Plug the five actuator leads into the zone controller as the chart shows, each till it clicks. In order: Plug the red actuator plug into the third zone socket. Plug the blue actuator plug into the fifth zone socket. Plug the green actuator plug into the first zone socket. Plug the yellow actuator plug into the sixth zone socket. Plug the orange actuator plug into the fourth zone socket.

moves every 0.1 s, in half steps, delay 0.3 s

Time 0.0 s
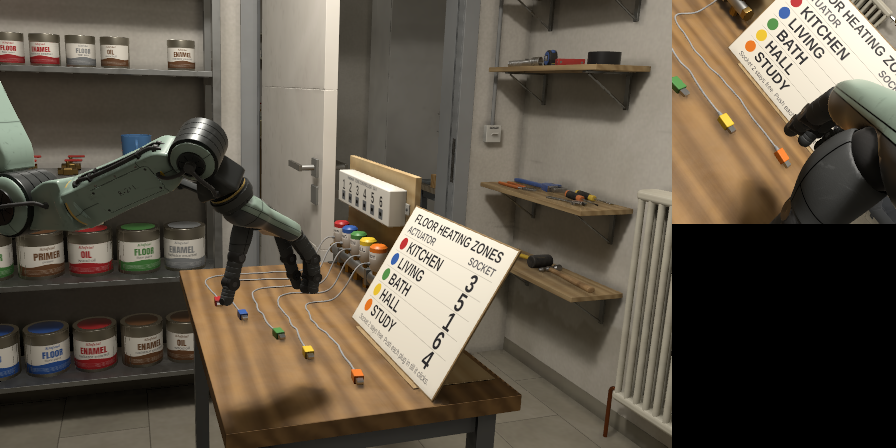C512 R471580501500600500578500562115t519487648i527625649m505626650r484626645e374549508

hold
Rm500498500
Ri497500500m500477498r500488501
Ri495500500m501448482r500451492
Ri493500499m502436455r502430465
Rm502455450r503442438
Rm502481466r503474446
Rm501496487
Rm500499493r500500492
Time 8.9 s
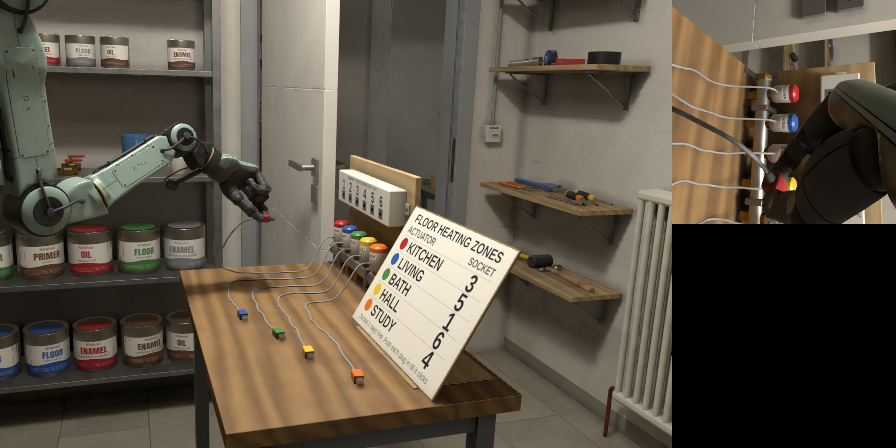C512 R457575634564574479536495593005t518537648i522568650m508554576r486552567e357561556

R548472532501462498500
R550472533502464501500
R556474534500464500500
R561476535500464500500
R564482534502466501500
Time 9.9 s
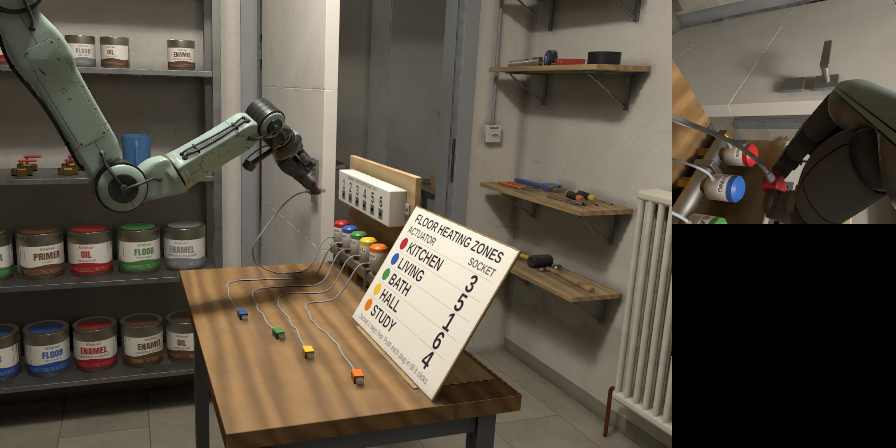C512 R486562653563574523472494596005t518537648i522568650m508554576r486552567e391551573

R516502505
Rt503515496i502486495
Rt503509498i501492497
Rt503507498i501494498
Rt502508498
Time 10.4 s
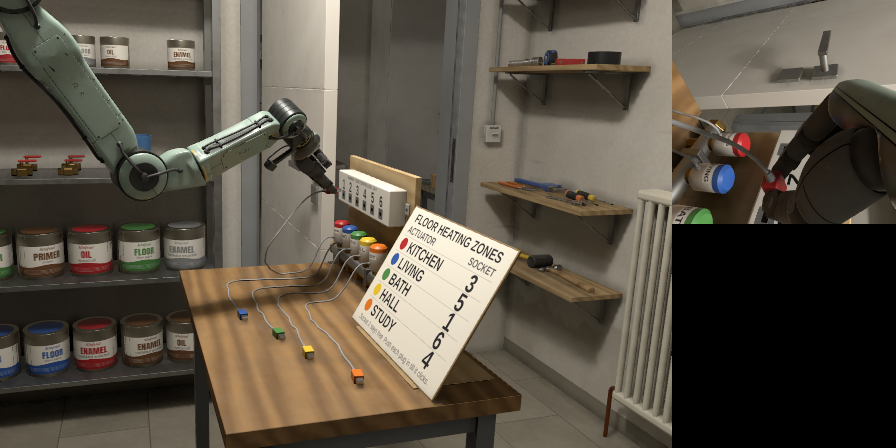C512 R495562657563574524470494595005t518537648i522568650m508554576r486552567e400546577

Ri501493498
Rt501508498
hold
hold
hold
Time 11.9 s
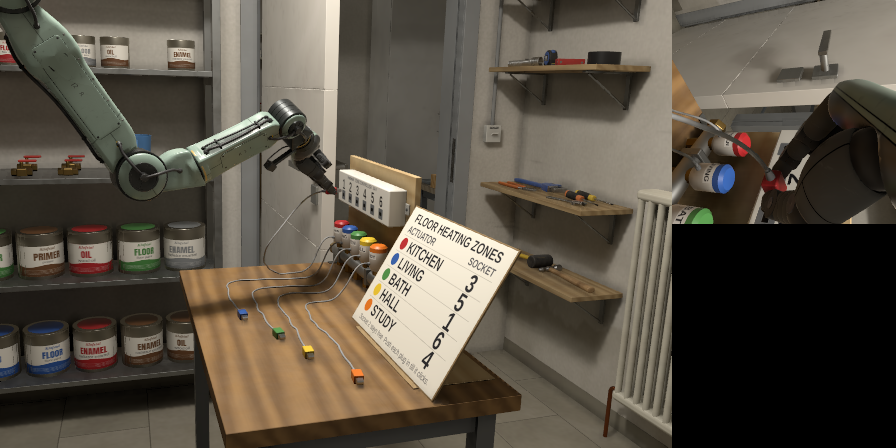C512 R495563657563574524470494595006t519537648i522569650m508554576r486552567e400546577

R520522505t500509498i501490497
R519520507t501511497i502488496
R517512506498498499500t500507498i501492497
R516502505t501508498
R516498505500500500500t502511497i502490497
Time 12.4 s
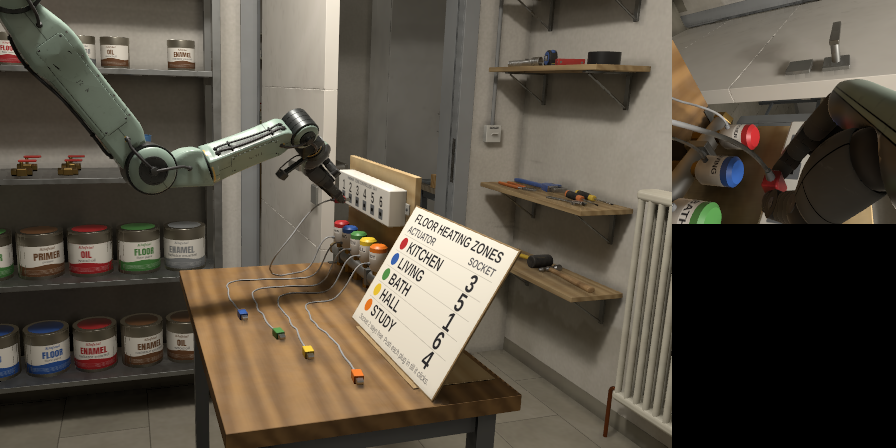C512 R501569659562575525469495595006t519537648i522569650m508554576r486552567e404543578

R512502503t501508498i501493498
R512500503
R511500502500498500500
R510500504500494500500
R510500504500494500500t501509498i501492497
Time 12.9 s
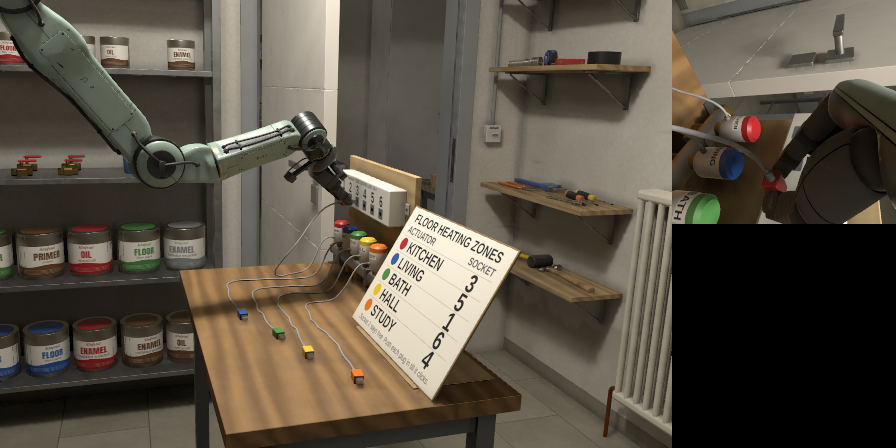C512 R505570661561575524468495595006t519536648i522569650m508554576r486552567e408540580

R510500504500496500500t501510498i502490497
Rt500512497i502488496
Rt500514496i502487496
Rt500516496i502485495
Rt501517495i503483494
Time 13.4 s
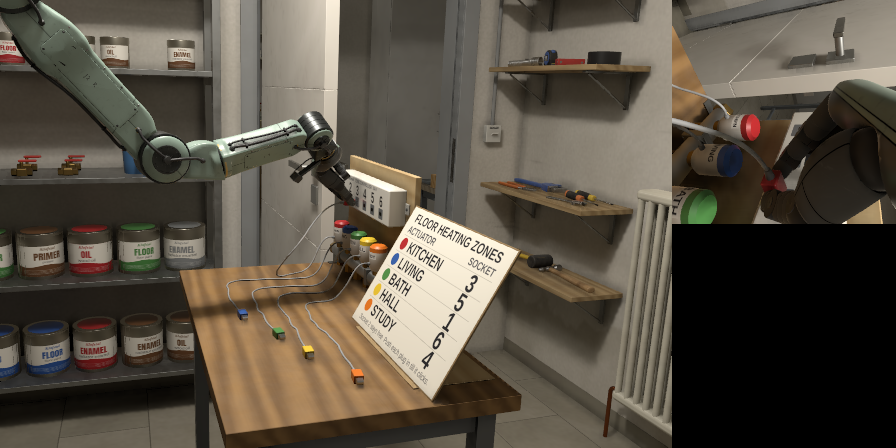C512 R507570661560575527465495593006t520536648i522568650m508554576r486552567e411538581

Rt501521493i504479492r500500501
R505502503t503533487i506468484m500500501
R509502505500498500500t503538484i506464481
R511502505500496500500t503539483i506463480
R515502507500494500500m500500499
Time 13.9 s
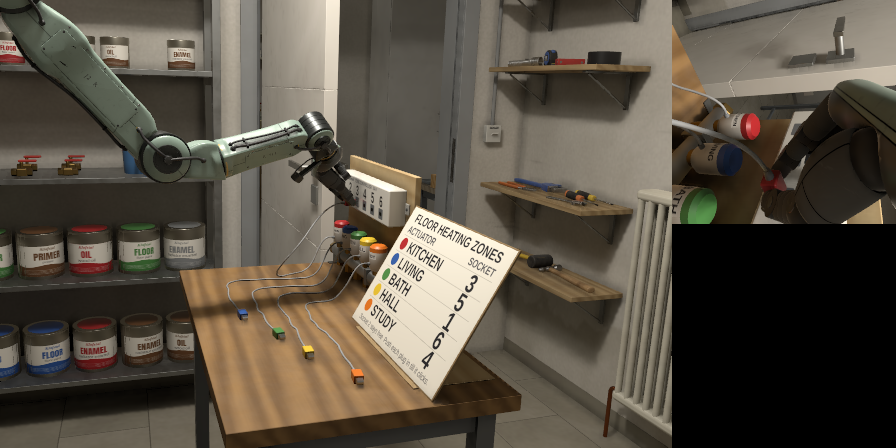C512 R507570661560575527465495593005t520537648i523568650m508554576r486552568e411537581

R519504507501494498500r500500499
R521504508501496498500
R523504509500496500500t504538484i507462480
R523506512500496500500
R521506508
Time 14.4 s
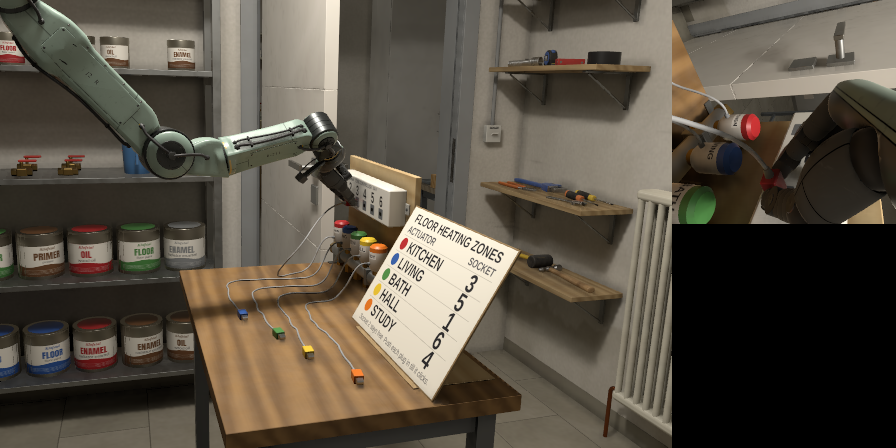C512 R508570661559575529461495592004t521538648i522568650m508554576r486552568e413535581

hold
hold
R518508509
R510504506501508498500
R504502505501514498500
R500502504501512498500
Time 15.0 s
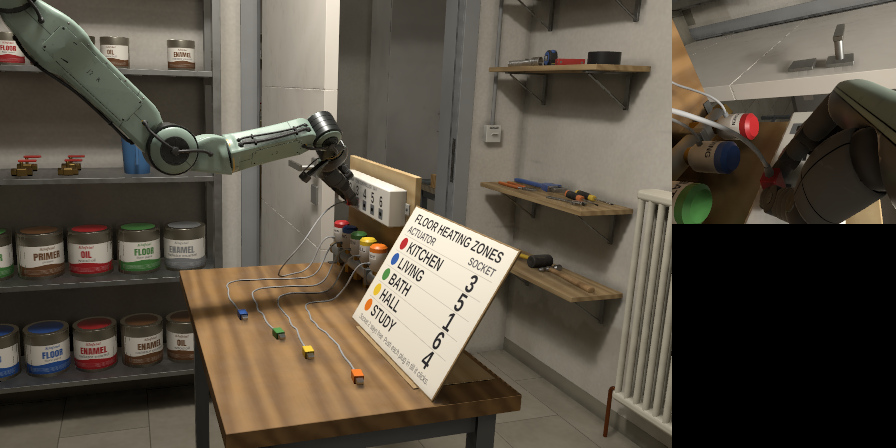C512 R509570662558576530459495591004t522538648i522568650m508554576r486552567e416533582

R496500502500508500500
R497500501500504500500
Rt505535485i507464481
Rt504529489i505471486m500501499r500501499
Rt503521493i504478491m500501498r500501498
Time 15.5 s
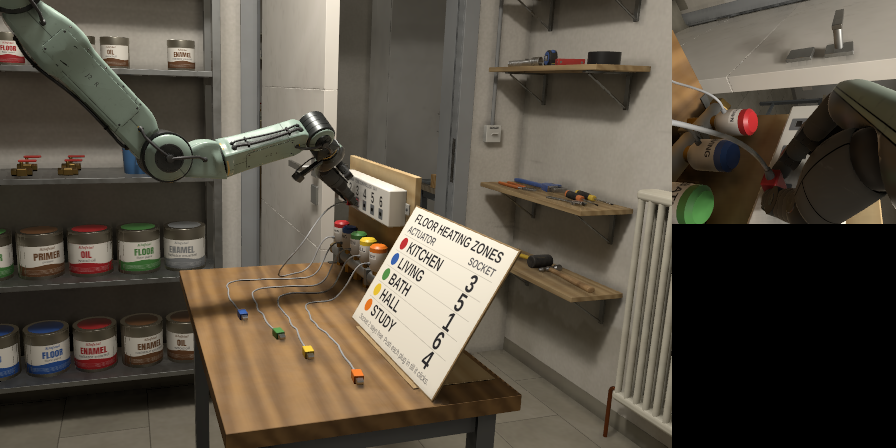C512 R509570662561575525468495594004t520538648i522568650m508554575r486552567e412537581

Rt502514496i502486495m500500499r500500499
Rt501505499i500495498m500499501r500499501
R499500502t499500500i498500500
Ri499500500
Rt500500499i499500500
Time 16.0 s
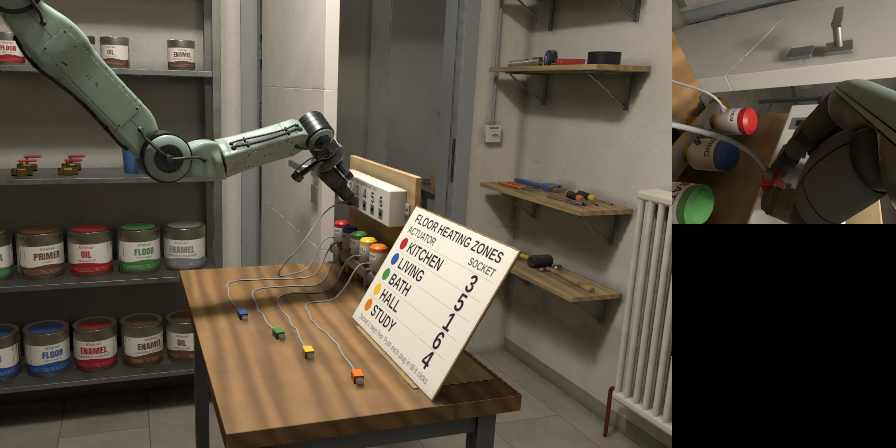C512 R509570662561575525468495595005t520537648i523568651m508554574r486552566e411537581

Rt500500499i500500499
Rt500498499i500503499
Rt500495500i499509499m500499503r500499504
Rt500494501i498510500m500499505r500499506
Rt500497501i499507500m500499509r500499506
R497498498t500498500i499504500m500501506r500499506
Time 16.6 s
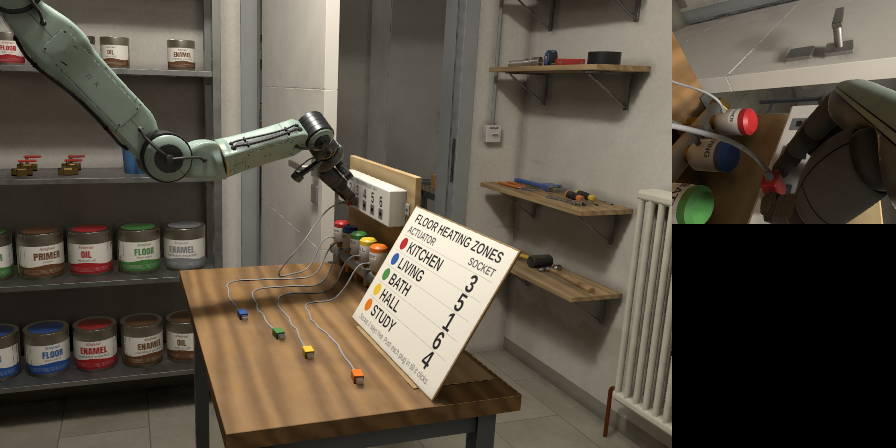C512 R509570662561575525468495595010t519534648i522571650m508554576r486552567e411537581

R486488492t500496500i499505500m500500504r500499506
R471476482500502500500t500495500i499506500m500500503r500498505
R453470469500506500500t500497500m500500503
R442472457500510500500t501500500m500500503
R436480447500518500500t500501500m500500503
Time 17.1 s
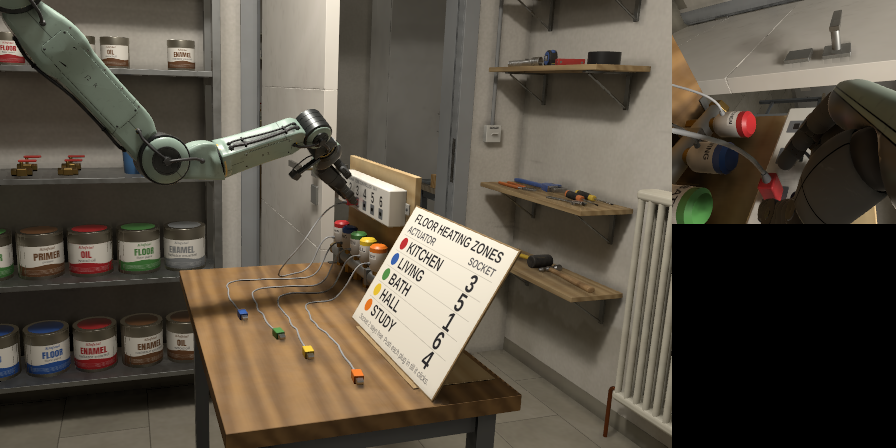C512 R506568661561575525468495595022t519527648i520583650m508553585r487549578e410538581

R437486443498528499500
R436494440497532501500
R438500436499534502500
R442506438500536500500
R447510442498538499500
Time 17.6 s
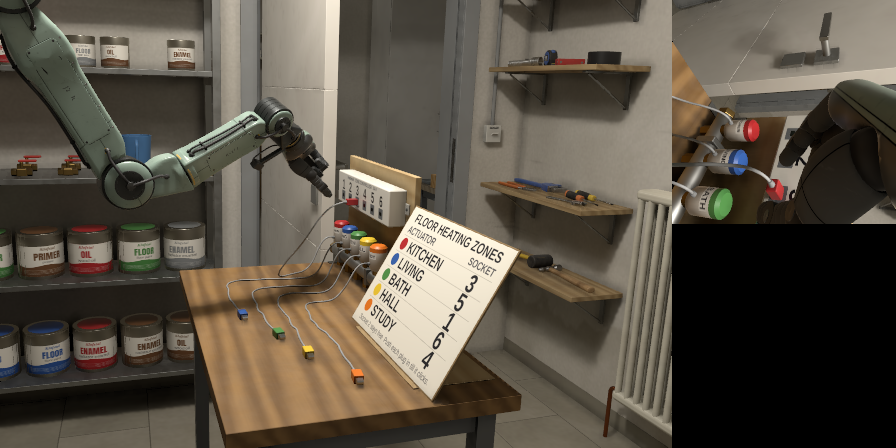C512 R490562647565575514485495599025t519526648i519587650m508552589r487548579e394550573

R451514442498538499500
R453518446498536499500
R455520447498536499500
R457522448500538500500
R460526447500538500500
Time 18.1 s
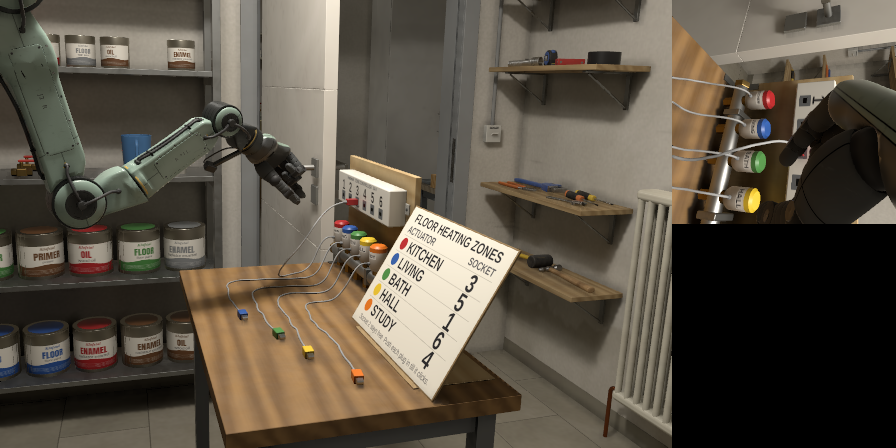C512 R475564629566575492518495598025t519526648i519587650m508552589r487548579e373558564

R461528448498536499500
R463532449498536499500
R465536450498536499500
R466540451498536499500
R466544451497536501500
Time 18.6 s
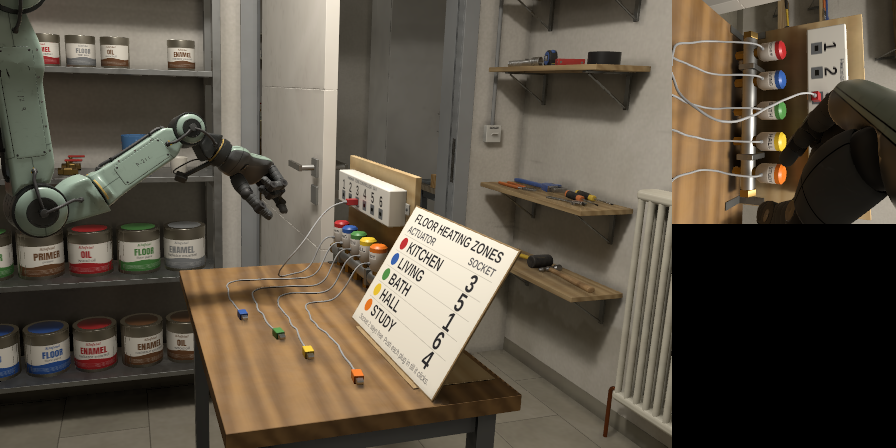C512 R463571614559575470550495586025t519526648i519587650m508552589r487548579e357561555

R468552452497536501500
R472558454500536500500
R476568455500536500500
R480576460498536499500
R487578468498532499500
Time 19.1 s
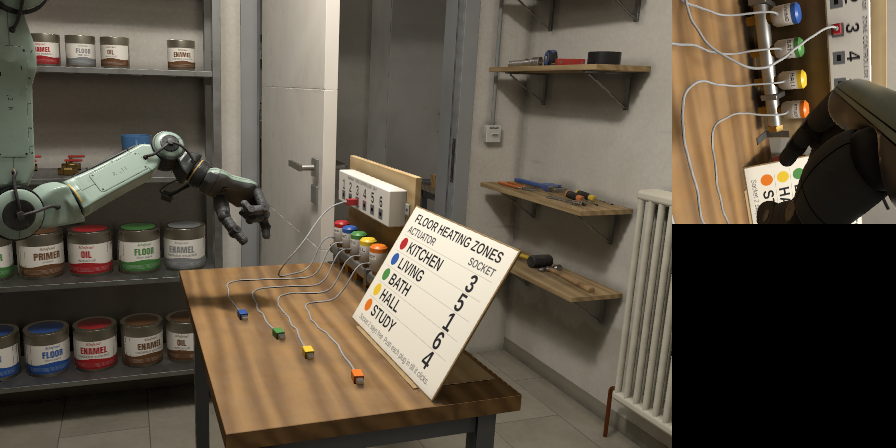C512 R454583600546574451577495564025t519526648i519587650m508552589r487548579e348561547

R492576479500526500500
R498568487499518502500
R501558494499510502500
R504544498
R503534499
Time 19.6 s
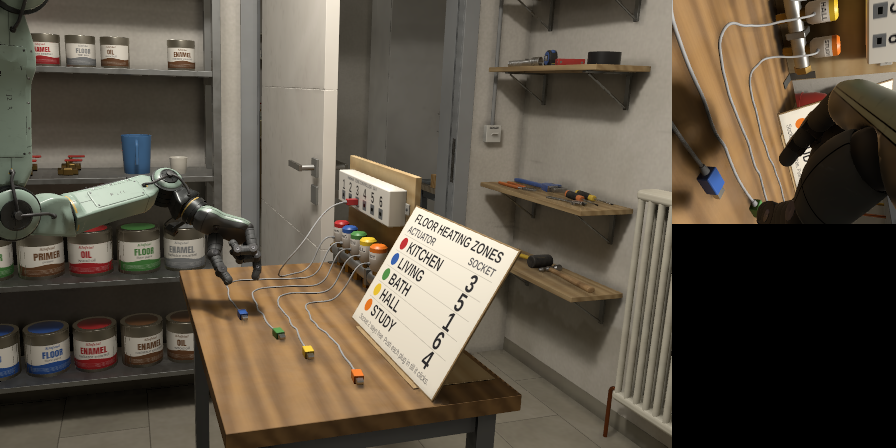C512 R449604590530574440592494539025t519526648i519587650m508552589r487548579e347560545

R502518501
R500506500
hold
hold
R500514500t500501500i500499500
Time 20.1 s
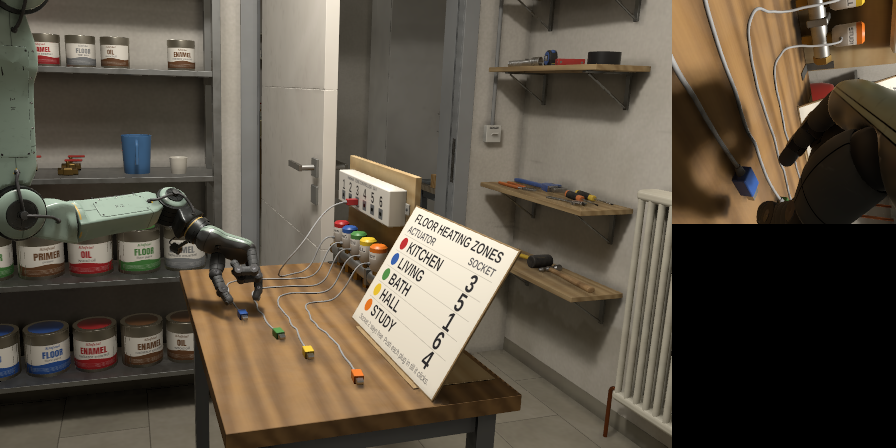C512 R450613590528574439593495536025t519526648i519587650m508552589r487548579e349561547

R500528500500502500500t500504500i500495500
R500530500t500504500
R499526502t500504500i501495500
R499520502t500503500i501495500
R500514500t500503500i501495500
Rt500503500i500495500
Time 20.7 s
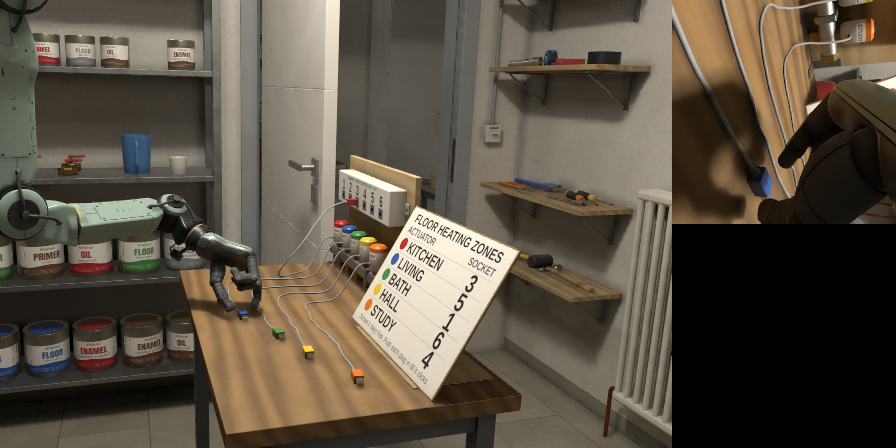C512 R450618589527574439593495536020t519529648i520583650m508552589r487548579e349561548

Rt500504500i500495500
Ri500495500
Rt501504500i501495500
Rt501504500i501495500
Rt500504500i500495500
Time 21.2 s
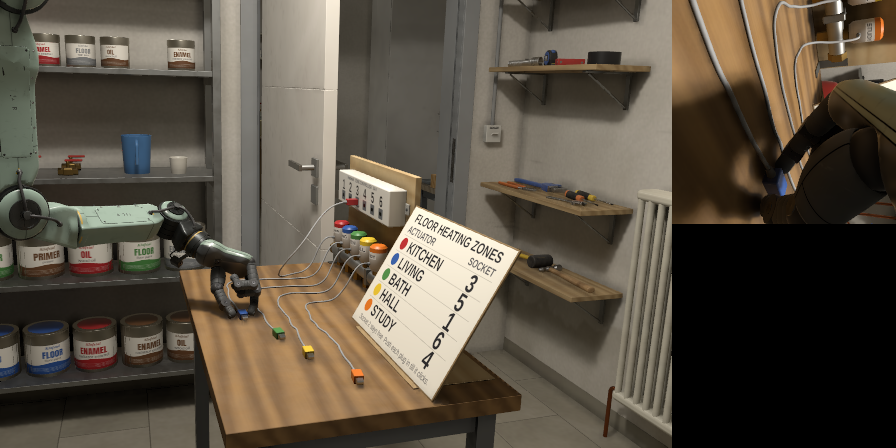C512 R449621590527574439593495536012t519534649i521576650m508552589r487548579e350561548

Rt500501500i500499500
Rt501506498i501493497m500500499r500500499
Rt501512496i502488495m500500496r500500496
Rt501508498i501493498
Rm500500496r500500496
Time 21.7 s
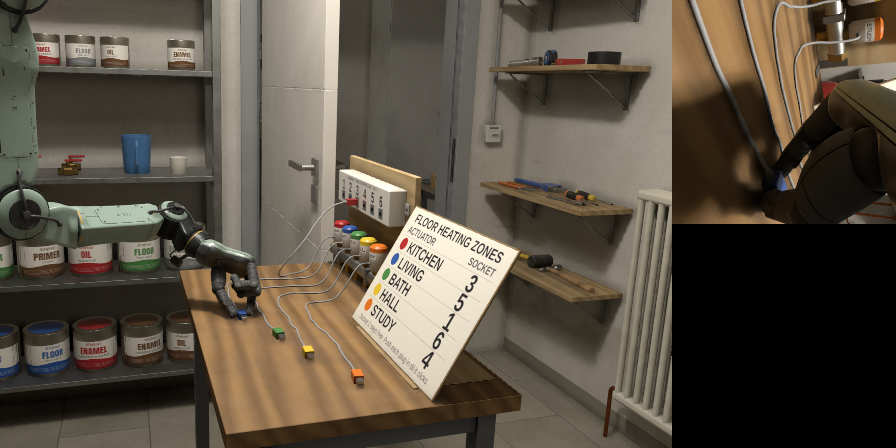C512 R450621590527574439593495536006t519537649i521571651m508552589r487548579e350561548

R500498500m500500496r500500497
R501482503m500500496r500500497
R502464504500498500500m500500496r500501497
R506442506500492500500
R508426510500484500500m500500496r500501497
